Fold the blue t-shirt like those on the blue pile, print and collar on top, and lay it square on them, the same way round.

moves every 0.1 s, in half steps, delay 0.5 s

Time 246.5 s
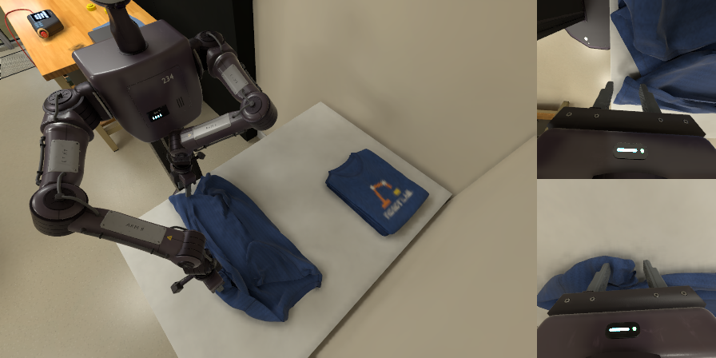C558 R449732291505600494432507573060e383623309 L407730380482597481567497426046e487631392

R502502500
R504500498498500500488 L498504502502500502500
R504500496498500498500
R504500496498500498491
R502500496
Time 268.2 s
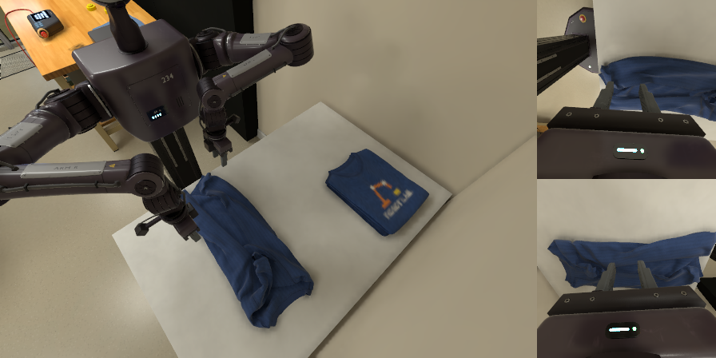C558 R437686318510599497435509575039e360597310 L449694393493600494566500425046e514602431

L515500489 B490498500
L515498489 B489497501
L515498491e499492508 B489497501
L519500489e501496510 B489497500
L521500486 B488497500
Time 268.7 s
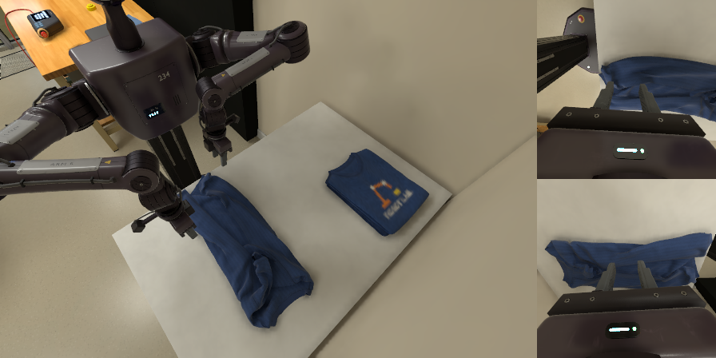C558 R434686320510599496435509575039e357597312 L449694393493600494566500425046e512603434

L521498486 B487497501
L521498486 B486497501
R498498504 L521498486 B485496501
L521500484 B485496500
L523500484 B485496500
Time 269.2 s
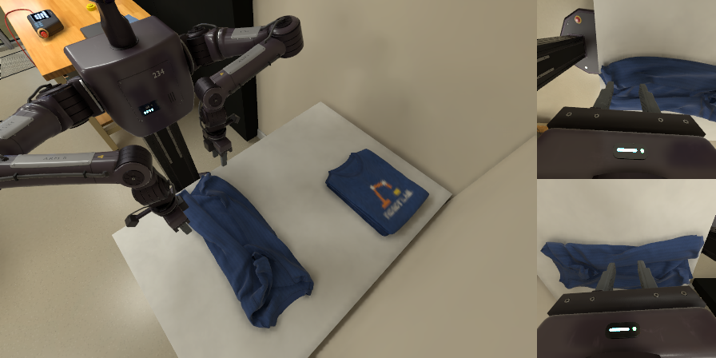C558 R429686324510599496434509575039e352598316 L449694393493600494566500425046e508602441

L525500482 B484496501
L525500482 B484496501
L525498484 B484497501
L525498484 B484496501
L527498482 B483496501
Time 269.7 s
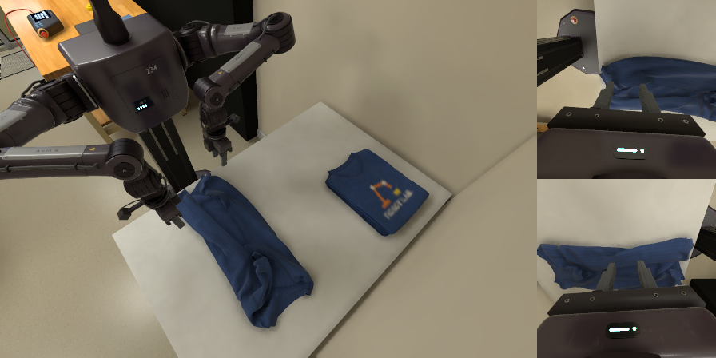C558 R423686329510599496434509575039e346598320 L448694393493600494566500425046e502603448

L525498482e498494498 B483496500
L523498482 B484496500
L525498482 B484496501
L525500482 B484496501
L525500484 B484496501
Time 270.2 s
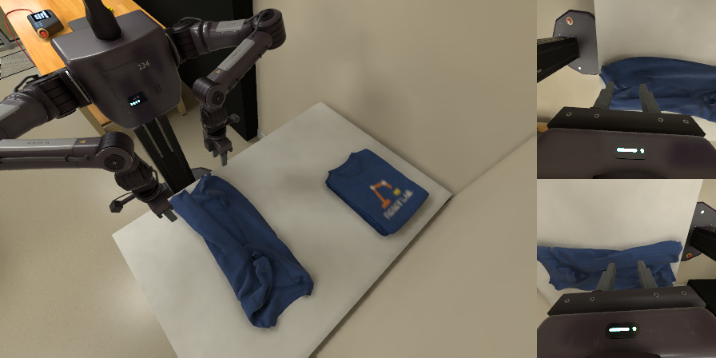C558 R416686334510599497434509575039e339598325 L449694393493600494566500425046e495604454

L523498484500502500500 B485496501
L523498484 B485497501
L523500484 B486497500
L521500486 B486496500
L521498488 B487496501
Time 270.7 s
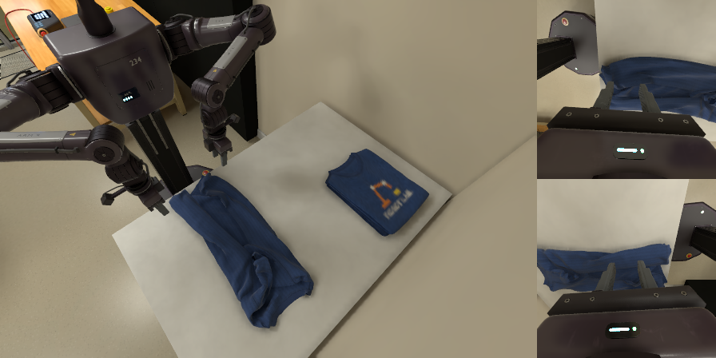C558 R409686339510599497434509574039e332598331 L448694393493600494566500425046e487603460

L519498487 B487497501
L519498487 B488497500
L517500489 B489497500
L515500489 B490498501
L515500489 B490498501
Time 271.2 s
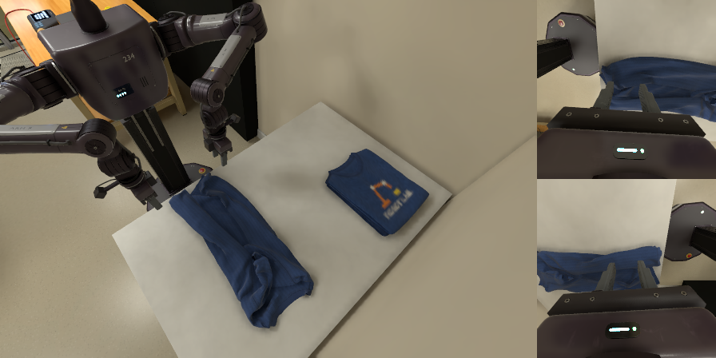C558 R402686344510599497434509574039e325598335 L448694394493600494566500425046e480603463

L515498493e497494492 B491498500
L512498495 B492498500
L509498493 B493498500
L508500495 B494498501
L506498496 B495499501
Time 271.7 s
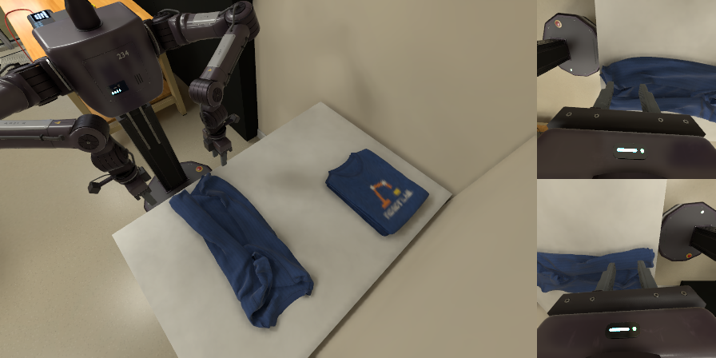C558 R397686348510599497433509574039e320598339 L448694394493600495566500425046e474603466

L506498496 B496499500
B497500500
L502500500
hold
hold
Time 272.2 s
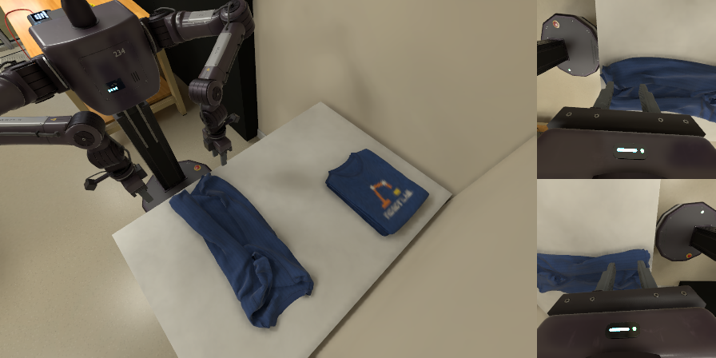C558 R394686351510599497433509574039e316597342 L448694394493600494566500425046e470603467

hold
hold
hold
R500504506500500500503 L494504504
R501512510502500498504 L490510503498500500503
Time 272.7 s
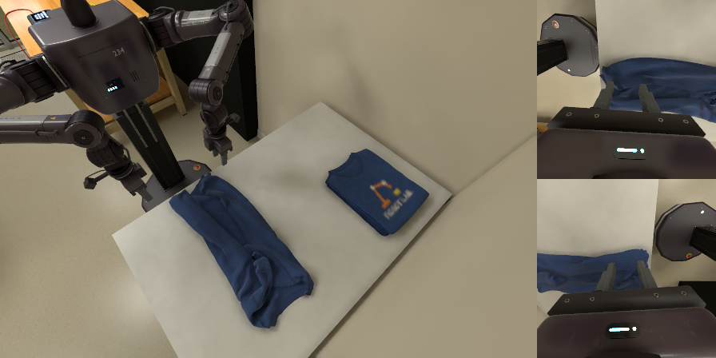C558 R393686351510599497433509574039e315597342 L449694394493600494566500425046e469603468

R501518512 L486514501
R501522514502500498507 L484514501498500502506
R501524516 L480518502496500502500
R500528520502500496504 L478522502
R502530522502500496500 L476522502496500500500
R502532520504500496503 L474524502496500502505
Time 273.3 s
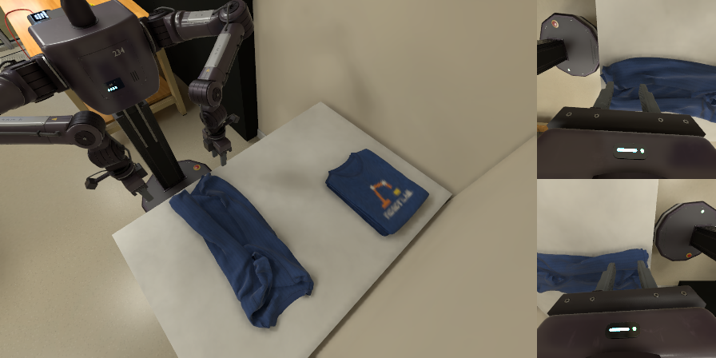C558 R393687352510599497433509574039e316598342 L448695394493600494566500425046e469603467

R502534520 L474526502496502502500
R502536522504500496504 L472526502496502502503
R504536524 L472528502496500502500
R502536524502500496503e512516497 L472528502496500502503
R502534522504500496500e512514499 L472528504494500502500
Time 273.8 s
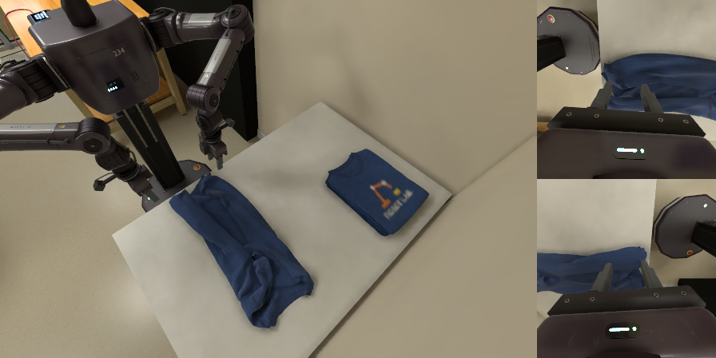C558 R394695357512599500434509574050e317602341 L442701394493599491566498425052e469607467

R502534522504500496503 L472526504
R502534522502500496500 L474526504496500502500
R504532522502500496503 L474524500496500502505e497514488
R502532520504500496500 L476524502496500502500e495510486
R503528518 L478520502e499512492
